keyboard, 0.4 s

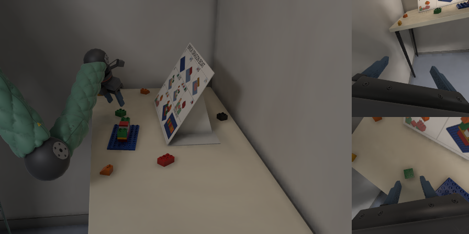R -215 618 1563, 26 88 39, 83 0 -56, 50. L -623 699 1631, 84 37 40, 22 44 -87, 110. Base. Camera 1471, 1 40 92, 100 -3 0

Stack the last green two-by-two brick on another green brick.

R> a1 w3 e1
